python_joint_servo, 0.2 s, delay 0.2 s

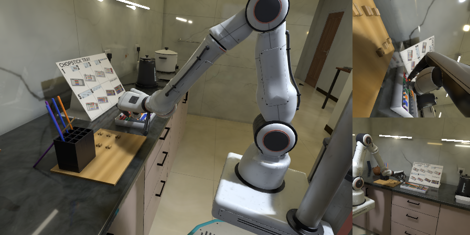R joints -5 12 133 -148 48 99, 658 -85 905, 37 -62 -69, 92 18 34, 0, tips 22 54 176, 24 77 178, 9 64 89, -15 61 79, -31 59 73. Torso joints 440. Base. Camera 162 647 1309, 31 -85 -42, -92 -37 9
arm.servo_j([-0.092, 0.207, 2.325, -2.583, 0.846, 1.729])
arm.gripper.move(0.000)
arm.move_thumb(0.022, 0.054, 0.176)
arm.move_index(0.024, 0.077, 0.178)
arm.move_middle(0.009, 0.064, 0.089)
arm.move_ring(-0.015, 0.061, 0.079)
arm.move_little(-0.031, 0.059, 0.073)
torso.move(0.440)
base.move(0.000, 0.000, 0.000)

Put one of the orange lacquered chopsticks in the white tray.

arm.servo_j([-0.088, 0.238, 2.330, -2.633, 0.871, 1.765])
arm.move_thumb(0.023, 0.062, 0.174)
arm.move_index(0.024, 0.071, 0.176)
arm.move_ring(-0.014, 0.062, 0.080)
